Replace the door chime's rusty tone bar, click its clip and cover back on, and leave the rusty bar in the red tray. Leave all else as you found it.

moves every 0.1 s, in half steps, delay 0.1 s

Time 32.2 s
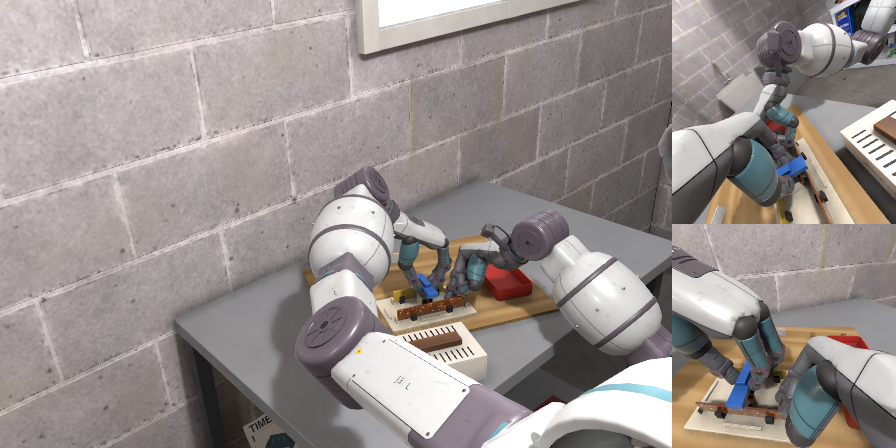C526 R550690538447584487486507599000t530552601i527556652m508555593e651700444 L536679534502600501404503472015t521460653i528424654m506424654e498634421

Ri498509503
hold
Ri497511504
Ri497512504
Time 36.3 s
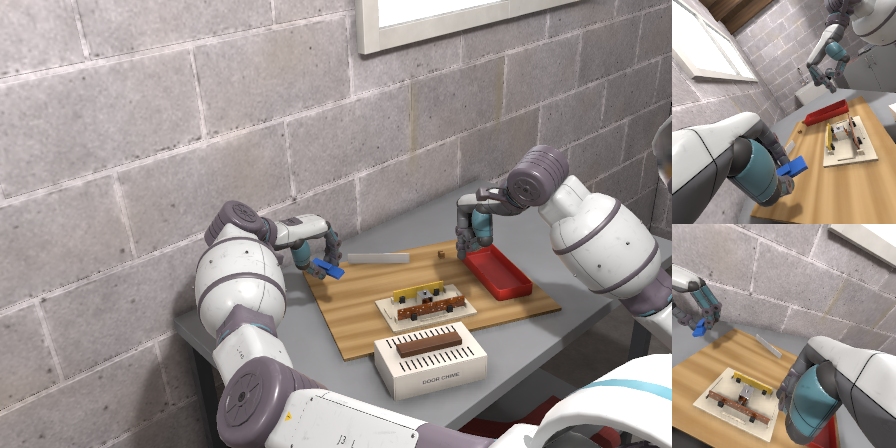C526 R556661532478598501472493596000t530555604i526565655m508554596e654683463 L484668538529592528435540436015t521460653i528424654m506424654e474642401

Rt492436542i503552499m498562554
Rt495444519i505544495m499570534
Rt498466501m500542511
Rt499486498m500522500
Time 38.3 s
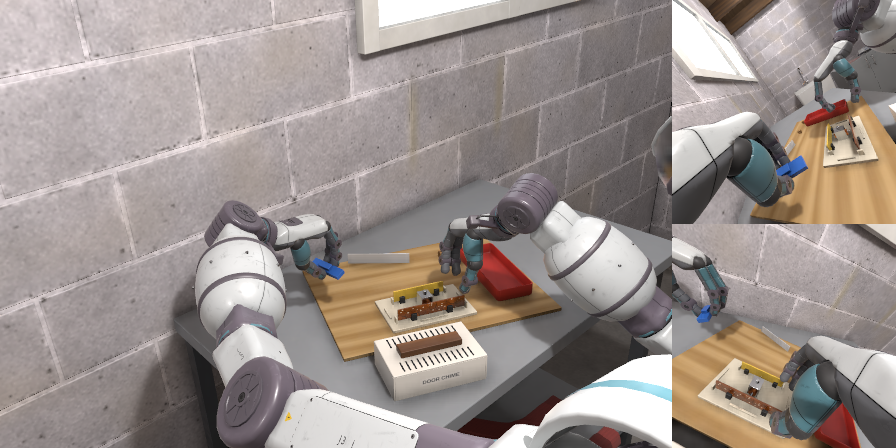C526 R552673531478598501472493596046t521524653i530594655m506588655e654688458 L484668538529592528435540436015t521460652i528424654m506424654e474642401

R497512498t500509500m500495500
R497510498t500503500i500494500
Rt500503500i500495500
Rt500502499i500496499m500498499
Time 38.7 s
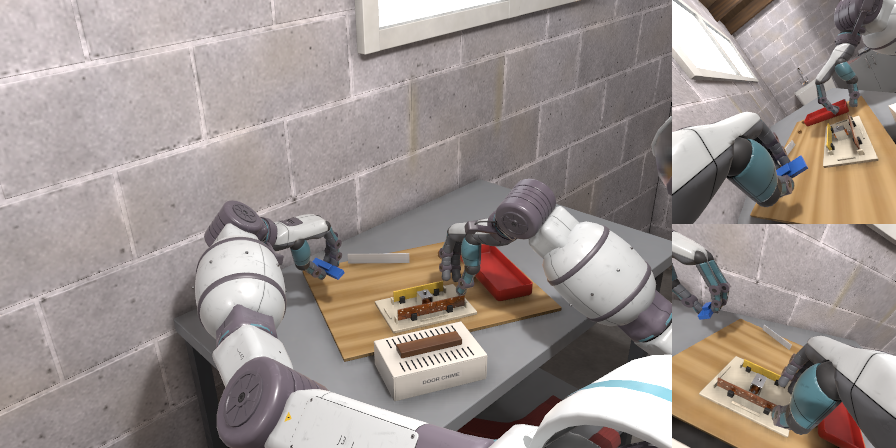C526 R551676530478598501472493596030t521532653i530584655m506582655e655689457 L484668538529592528435540436015t521460652i528424654m506424654e474642401

Rt501510498i500493498m500497499
Rt500501500i500499500m500501500
R500504500i500501501
R500518503i500503501
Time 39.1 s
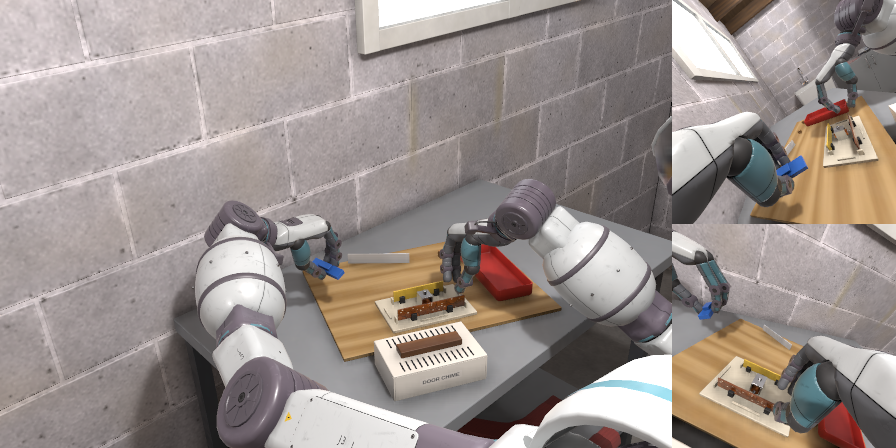C526 R551676530478598501472493596022t522537652i530579654m506580654e655689457 L484668538529592528435540436015t521460652i528424654m506424654e474642401

R499532504
R499536504
R500532503
R500528500
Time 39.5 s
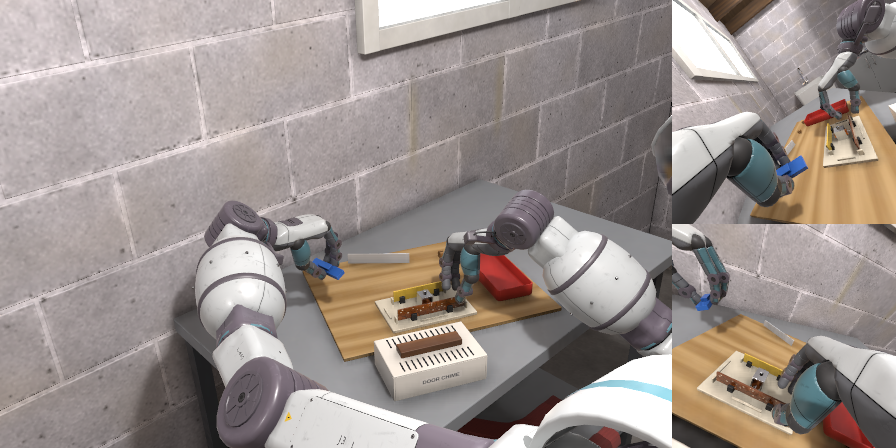C526 R551682531478598500471493596027t521534653i530582655m506582655e656691455 L484669538529592528435540436015t521460652i528424654m506424654e474642401

R500524500 L500500500
R500514500
hold
hold
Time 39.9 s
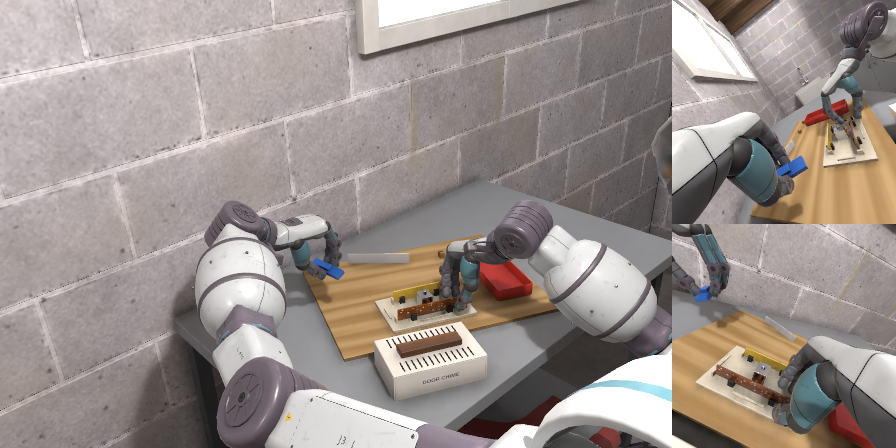C526 R551686531478598501471493596027t521534653i530582655m506582655e657693453 L484669538529592528435540436015t521460652i528424654m506424654e474642401

Rt500502500i500498500m500498500
Rt500505500i500495500m500495500
Rt500505500i500495500
Rt500505500i500495500m500495500
Rt500504500i500495500m500495500
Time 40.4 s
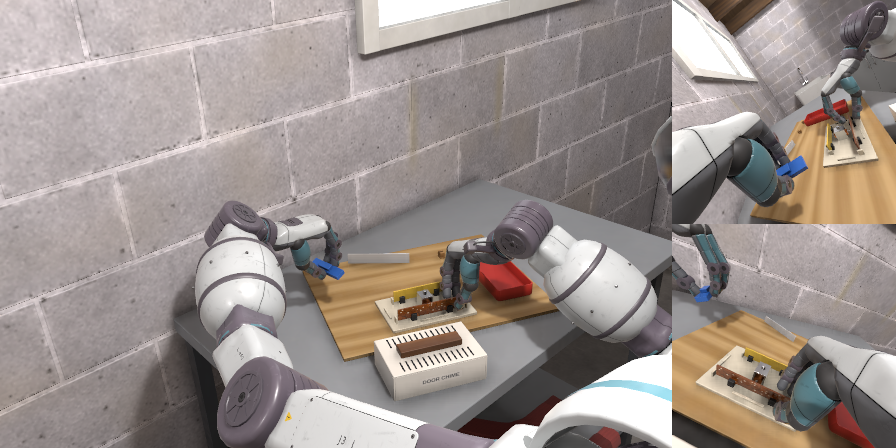C526 R551686531478598501471493596019t521538653i530577655m506578655e657693453 L484669538529592528435540436015t521460652i528424654m506424654e474642401

Rt500504500i500495500m500495500 Lm500513495
Rt500504500i500494500m500495500
Rt500504500i500494500m500495500
Rt500504500i500494500m500495500
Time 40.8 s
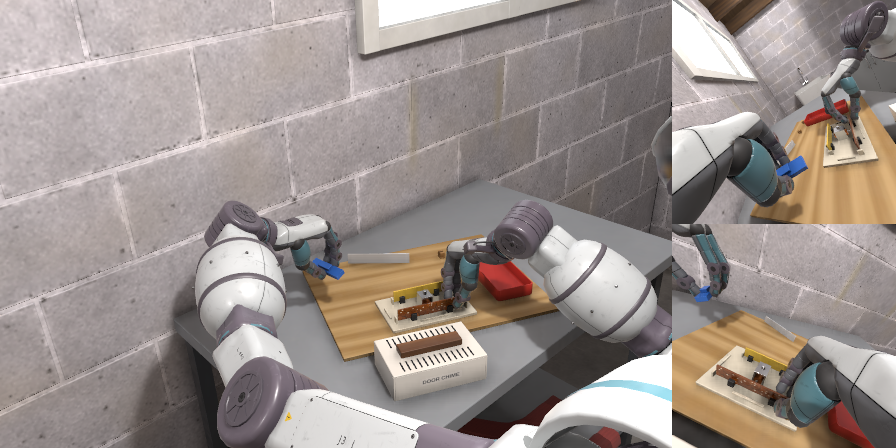C526 R551686531478598501471493596008t522543653i530571655m506572655e657693453 L484669538529592528435540436015t521459652i528424654m505424654e474642401

Rt500504500i500494500m500495500
Rt500504500m500495500
Rt500503499i500496499m500499499
Rt501511496i500492496m500498498
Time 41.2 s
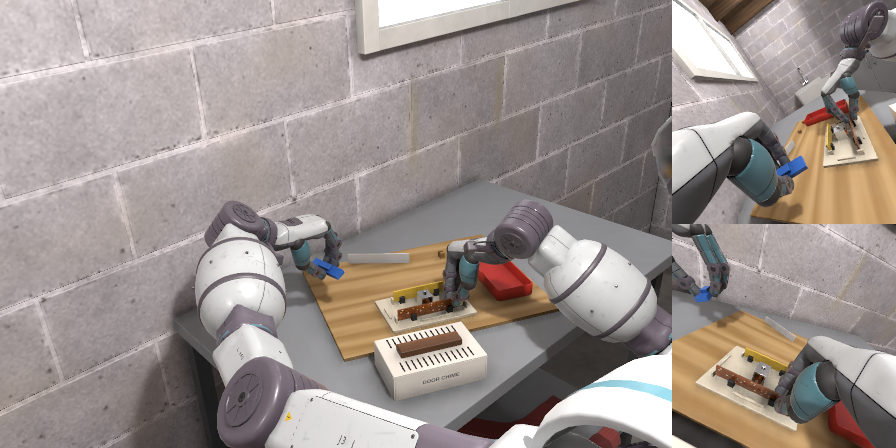C526 R551686531478598501472493596000t522546654i530566656m506566655e657693453 L484669538529592528435540436015t521459652i528424654m505424655e474642401

Rt502518493i499488494m500496497
Rt502521492i499486494m500494497
R500498500
R500494500t502519493
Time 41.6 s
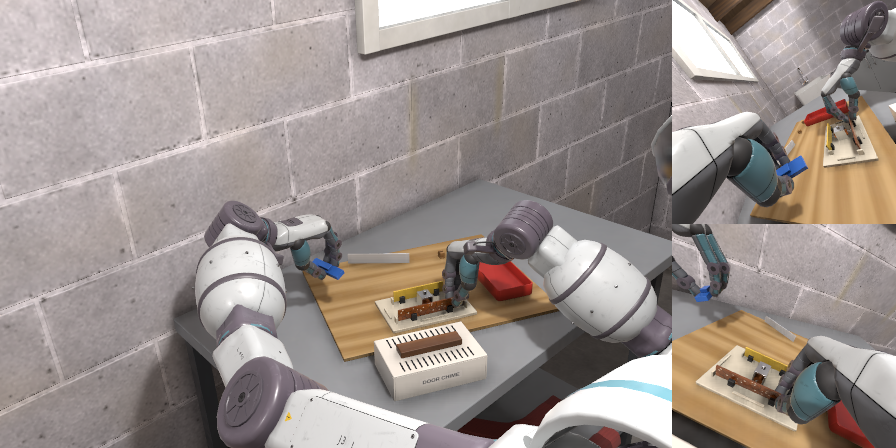C526 R551686531478598501472493596000t522548653i529566655m506566654e657693453 L484669538529592528435540436015t521459652i528424654m505424655e474642401

R500490500
R500484500
R500474500
R500464500
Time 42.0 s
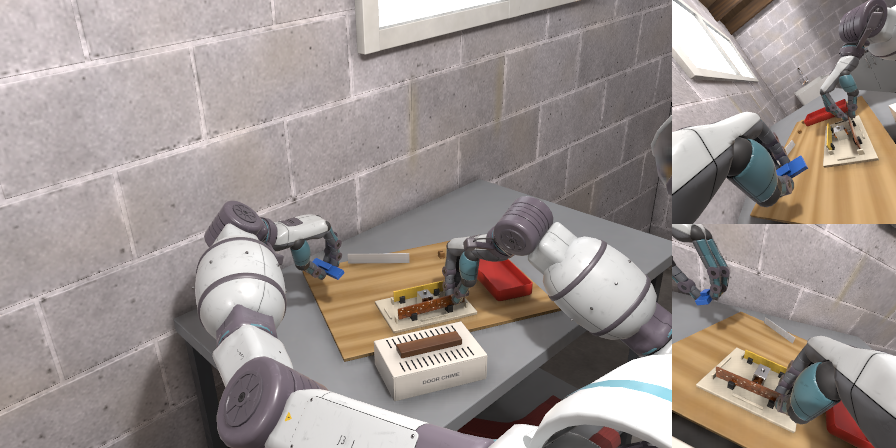C526 R551684531478598501472493596000t522548653i529565655m506566654e656692454 L484669538529592528435540436015t521459652i528424654m505424655e474642401

R500454500
R500450500
R500458500
R500470500
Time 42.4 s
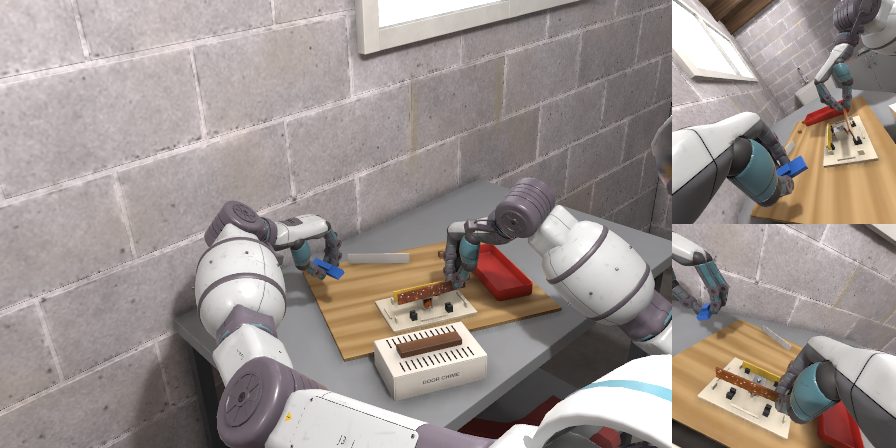C526 R551674531478598501472493596000t522548653i529565655m506566654e654689457 L484669538529592528435540436015t521459652i528424654m505424655e474642401

R500486500
hold
hold
R506498512499490502500
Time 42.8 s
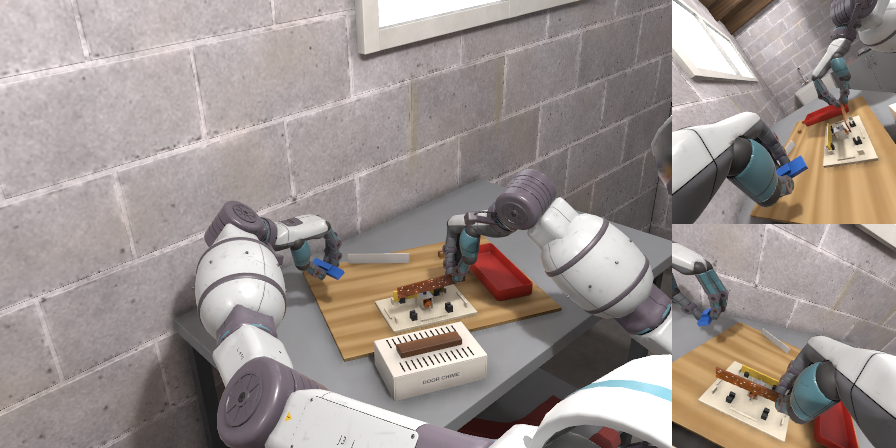C526 R551671531478598501472493596000t522548653i529565655m506566654e653688459 L484669538529592528435540436015t521459652i528424654m505424655e474642401

R512498524499480502500
R519498537499472502500
R523498543499464502500
R523498546499462502500
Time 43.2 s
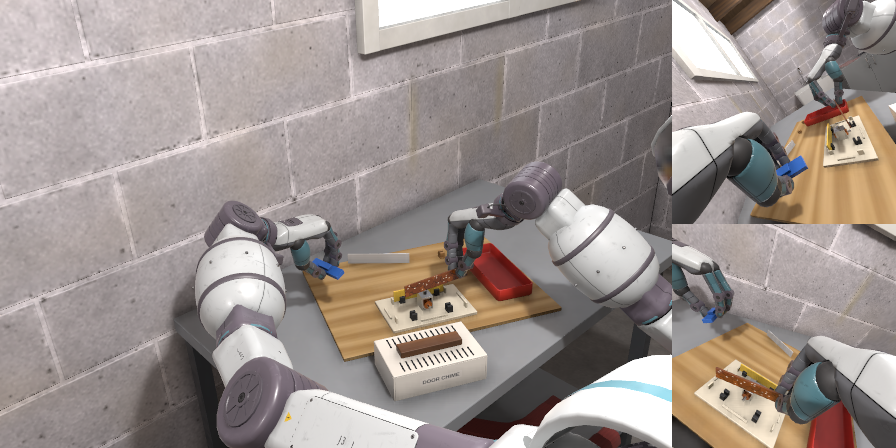C526 R554671537479598496456494590000t522548653i529565655m506566654e656685461 L484669538529592528435540436015t521459652i528424654m505424655e474642401

R523498548499462502500
R523498548499462502500
R524498547498462503500
R522498547498462503500
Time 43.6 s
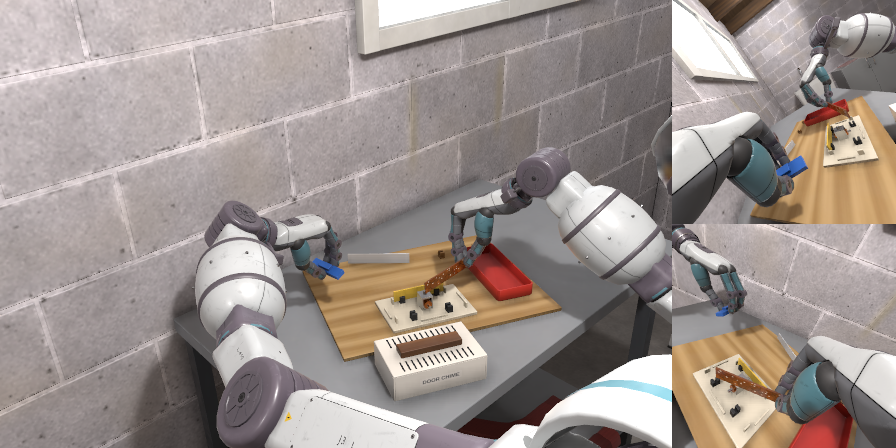C526 R559671547481598489432495573000t522548653i529565655m506566654e660678467 L484669538529592528435540436015t521459652i528424654m505424655e474642401

R522498547499462502500
R522498547499462502500
R522498547499462502500
R521498544499462502500
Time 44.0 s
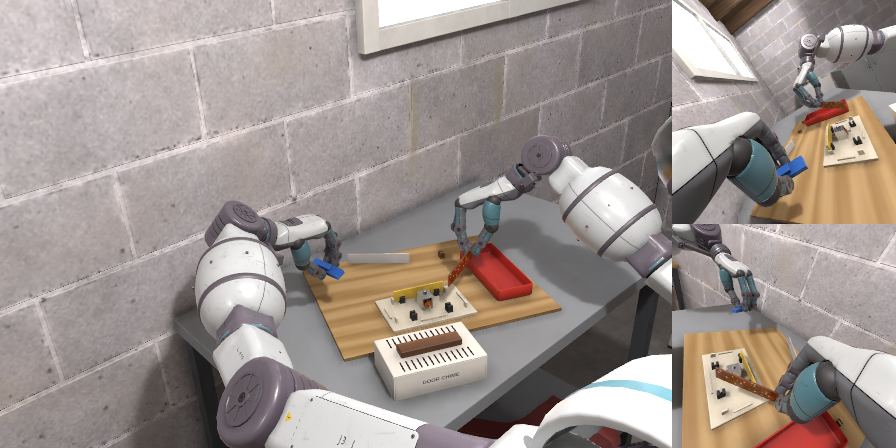C526 R564670557484597482414495550000t522548653i529565655m506566654e659670474 L484669538529592528435540436015t521459652i528424654m505424655e474642401

R520498546500464500500
R520500546500464500500
R520500546498462499500
R520498546498462499500
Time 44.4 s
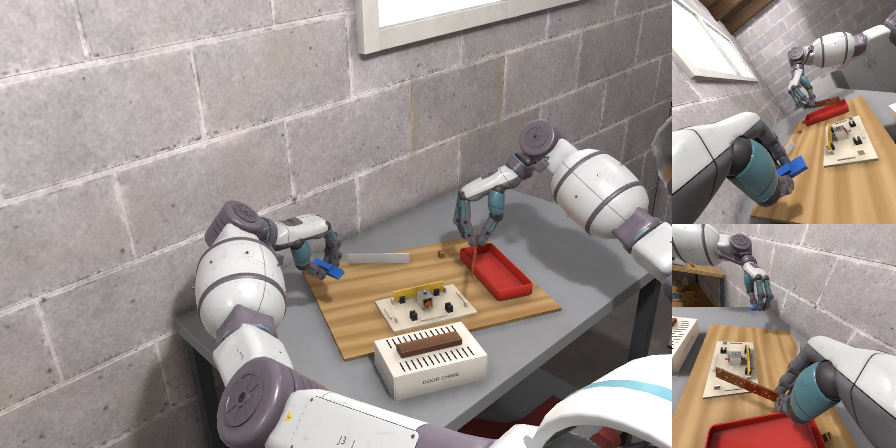C526 R569670566489597477403495524000t522548653i529565655m506566654e652658482 L484669538529592528435540436015t521459652i528424654m505424655e474642401

R519498545500462500500
R517504541500466500500 Lt504463484
R516510535500472500500
R512518524501480498500
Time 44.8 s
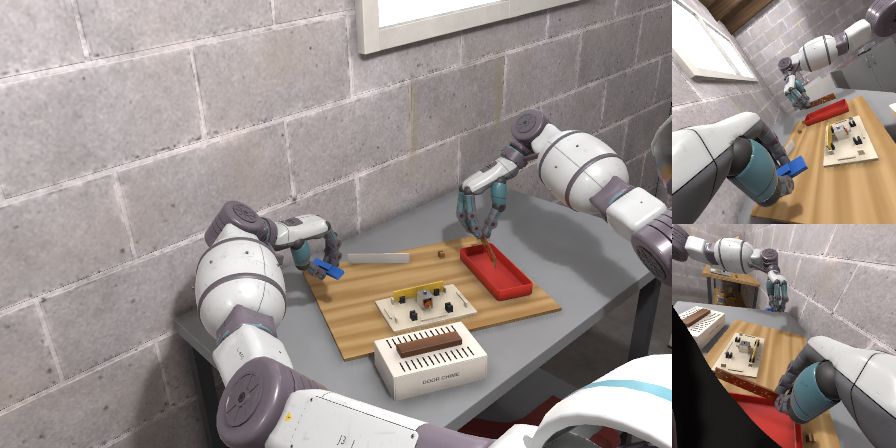C526 R573671576495596474400494497000t522548653i529565655m506566654e639640490 L484669538529592528435540436015t521459652i528424654m505424655e474642401

R506532512500490497500
R502532504500496497500
R502516501
R500502500
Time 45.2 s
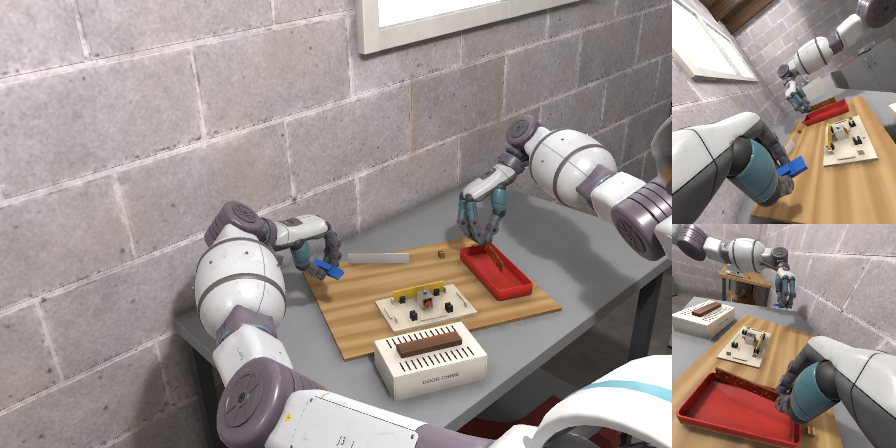C526 R575676578497596473401494489000t522548653i529565655m506566654e630628493 L484669538529592528435540436015t521460652i528424654m505424655e474642401

hold
hold
R500516500501500498500t501515495i500488495m500497499
R500532500t501512496i500490496m500498499
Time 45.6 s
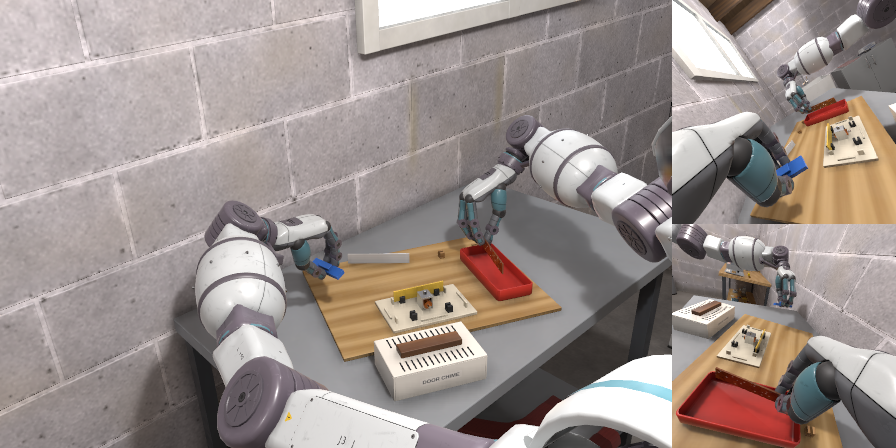C526 R575677578498597474401495489000t522548653i529565655m506566654e630628493 L484668538529592528435540436015t521460652i528424654m505424655e474642401

R500536497t501511497i500491497m500498500
R498530499t501509497i499492497
R500528500t500508497i499493497m500498499
R500522500m500498499
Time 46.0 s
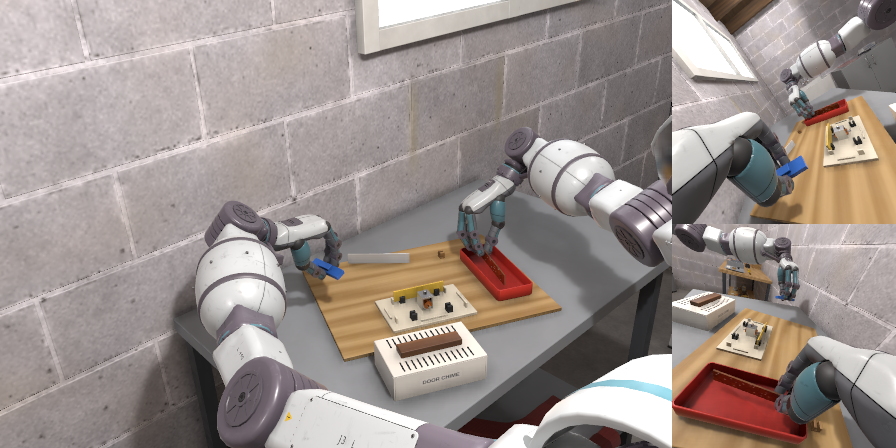C526 R575684578498597474401495489000t521547653i530565655m506567655e629630492 L484669538529592528435540436015t521460652i528424654m505424655e474642401

R501514498t501508498i500494498
Rt501507498m500499500
hold
R502498501
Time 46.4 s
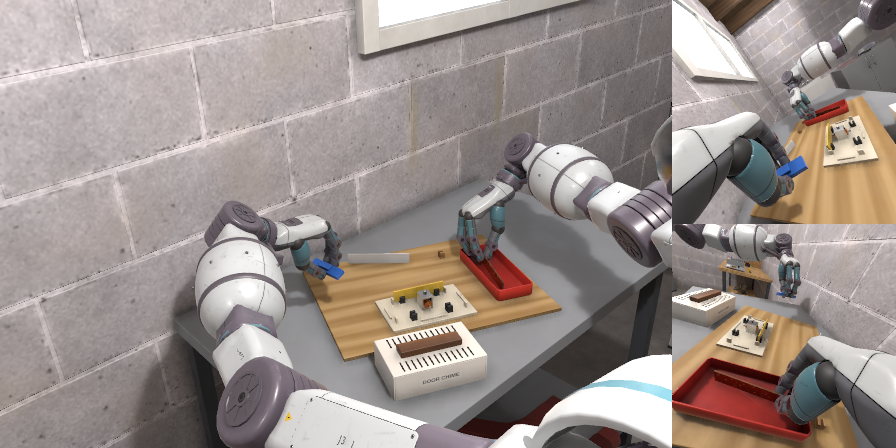C526 R575687578498597474401495489000t521547653i530565655m505567655e628630492 L484669538529592528435540436015t521460652i528424654m505424655e474642401

hold
hold
Rt500505498i500496498
R500498500t500502500i500499500m500499500
R500496500t500499500i500501500m500501500
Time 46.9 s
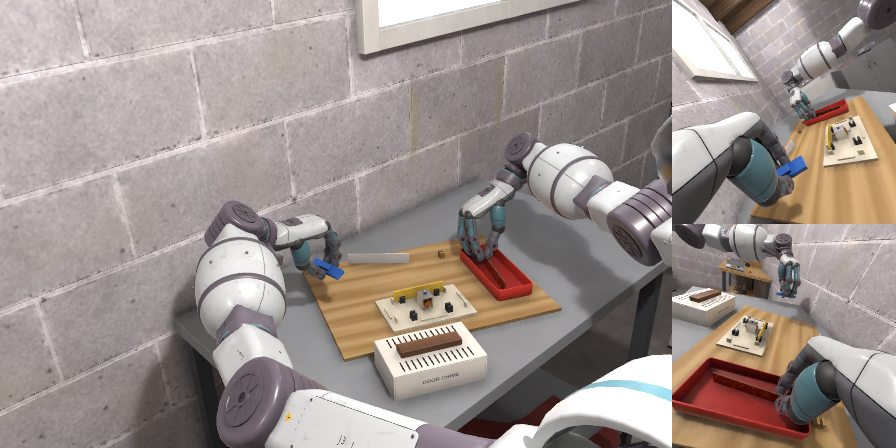C526 R575687578498597474401495489000t521547653i530565655m505567655e628630492 L484669538529592528435540436015t521460652i528424654m505424655e474642401

R500492500
R500474500t500499500i500501500m500501500
R500450500i500501500m500502500
R498424499500502500500t500497500i500503500m500503500
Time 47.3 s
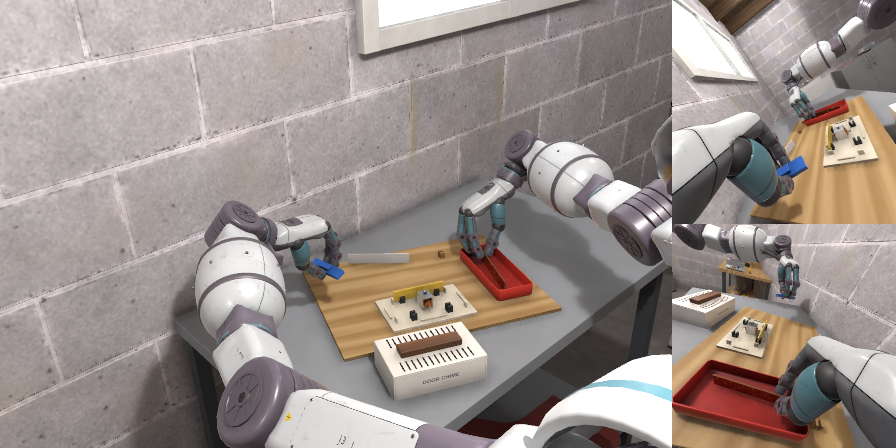C526 R575684578498597474401495489002t521545653i530567655m505568655e629630492 L484669538529592528435540436015t521460652i528424654m505424655e474642401

R494412501500508500500t500493500i500509500m500508500
R483436502500518500500t500490500i500512500m500510500
R472468504501530498500t500490500i500513500m500511500
R469492504498536499500
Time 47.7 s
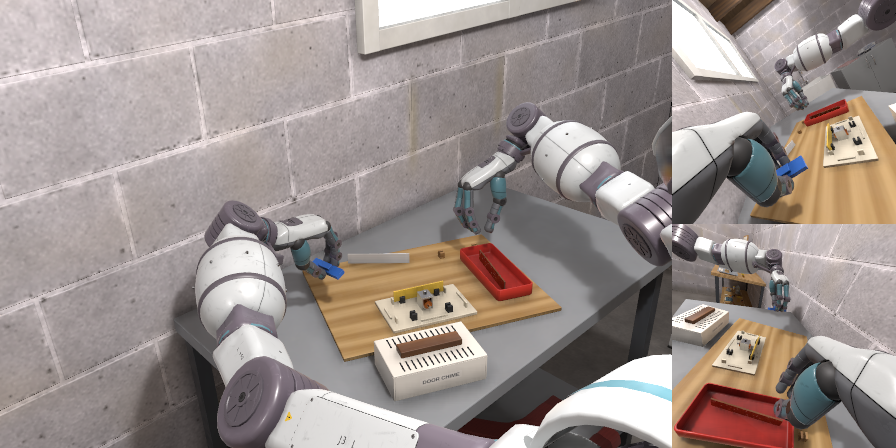C526 R573668578497597475400496496015t521539653i530574655m505575655e633631492 L484668538529592528435540436015t521460652i528424654m505424655e474642401

R468498506500536500500t500498500e528544486
R466502504500536500500
R468502503500536500500
R468502503500536500500
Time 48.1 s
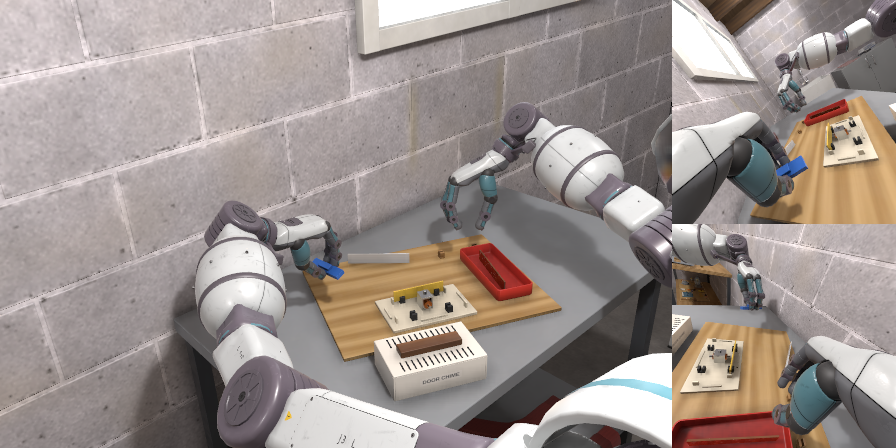C526 R566667579492597477403498523029t521533653i530582655m505582655e638641490 L484668538529592528435540436015t521460652i528424654m505424655e474641401

R468500503500536500500
R468502503500536500500
R466502504503536500500
R466502504503536500500
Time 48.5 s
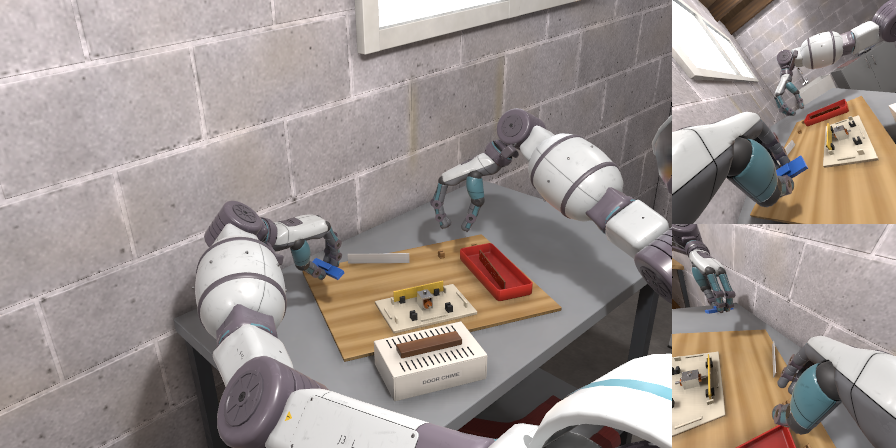C526 R558667580486597479413498549028t521534653i530582655m505582655e641648487 L484669538529592528435540436015t521460652i528424654m505424655e474641401

R468502503501536498500
R468502503501534498500
R466502504501534498500
R465502503500536500500
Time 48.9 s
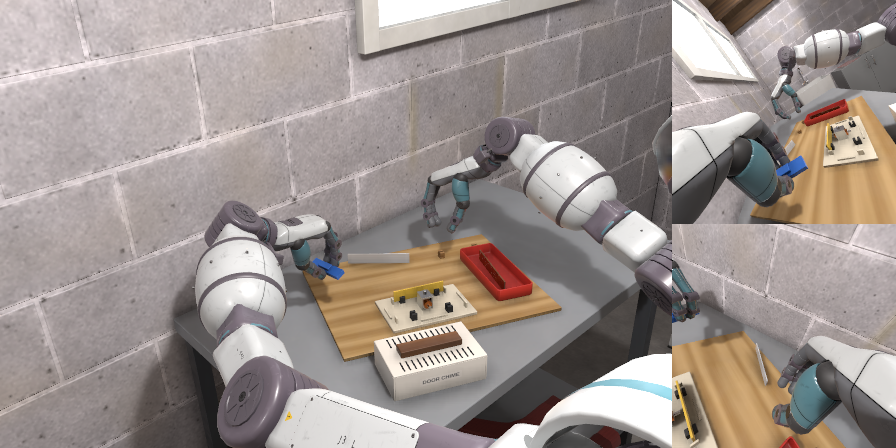C526 R551667581482597484429499570028t521534653i530582655m505582655e640653484 L484669538529592528435540436015t521460652i528424654m505424655e474641401

R466500501501536498500
R468500503501536498500
R466500504501536498500
R465502503500534497500
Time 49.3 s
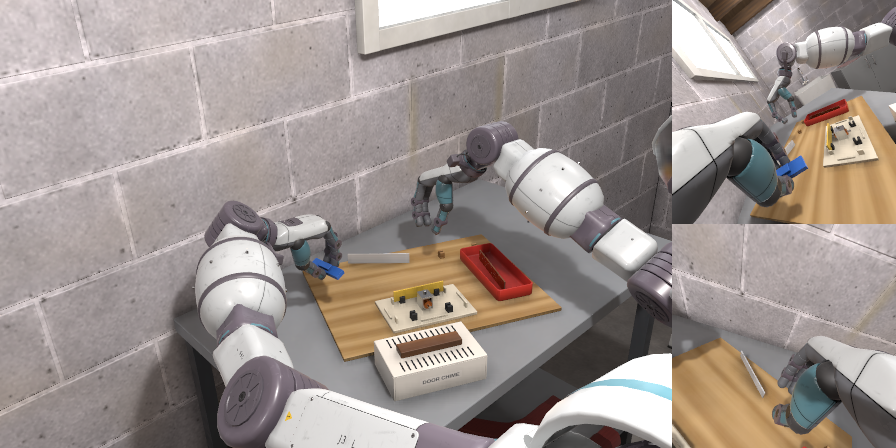C526 R543667582479597490451499587028t521534653i530582655m505582655e636656483 L484669538529592528435540436015t521460652i528424654m505424655e474641401

R466502501500534497500
R465502503501536498500
R465502503501536498500
R466502501501536496500e458490498
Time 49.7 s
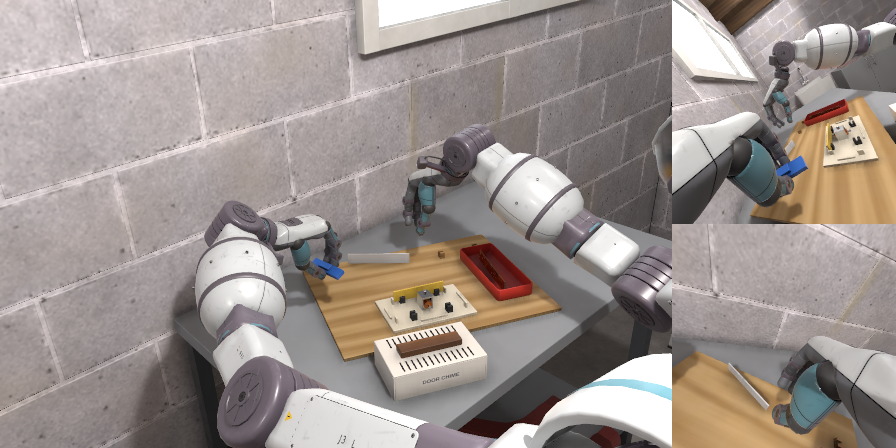C526 R536668583478597495476499597028t521534653i530582655m505582655e628657482 L484669538529592528435540436015t521460652i528424654m505424655e474641401

R466504501501536496500e457488500
R469520501500530497500
R475538503500524497500
R486546502501514498500
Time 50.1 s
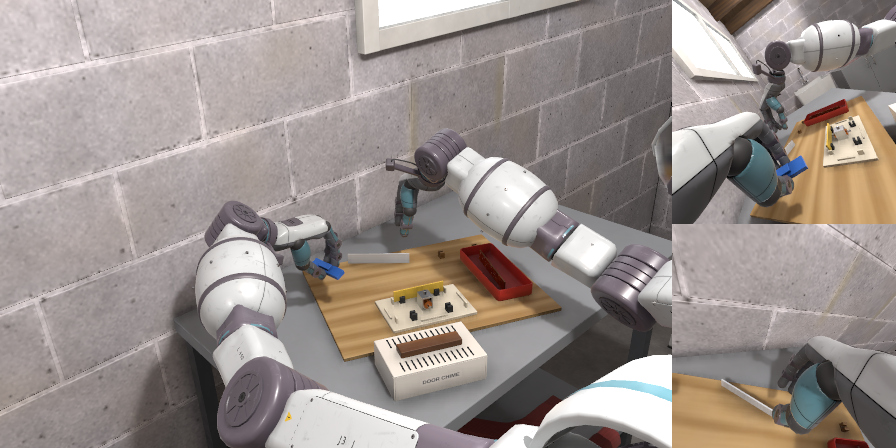C526 R529669584479598501502500600028t521534653i530582655m505582655e619655481 L484669538529592528435540436015t521460652i528424654m505424655e474642401

R496542499
R501526498
R500506500500500500500
hold
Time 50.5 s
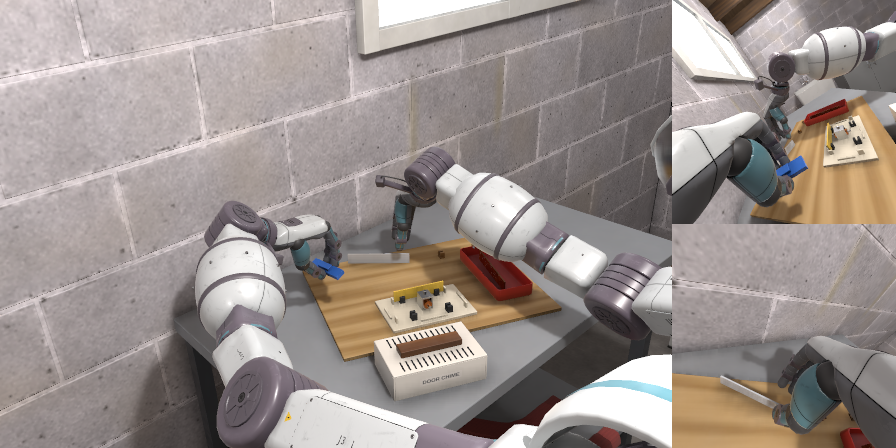C526 R527678585480598502508499600028t521534653i530582655m505582655e617658479 L484669538529592528435540436015t521460652i528424654m505424655e474642401

hold
R500518503500502500500i500499500m500499500
R501536508
R499542507
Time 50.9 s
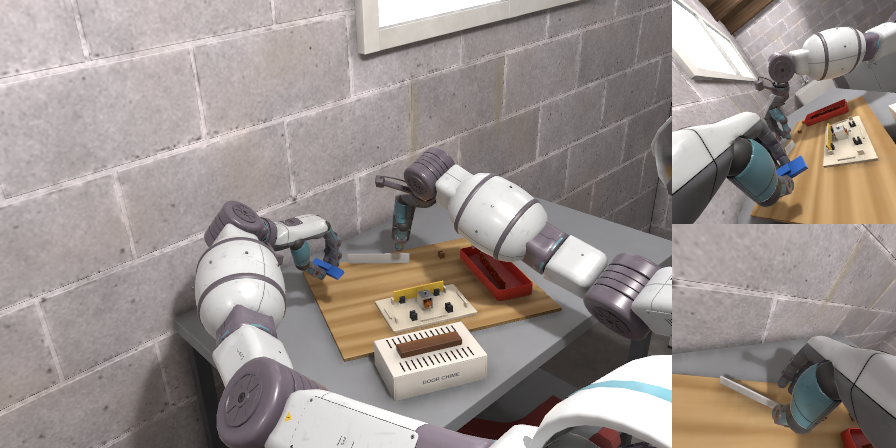C526 R527679585480598502509499600028t521534653i530582655m505582655e616658479 L484668538529592528435540436015t521460652i528424654m505424655e474642401

R499536504
R502532501
R503526500
R501512498
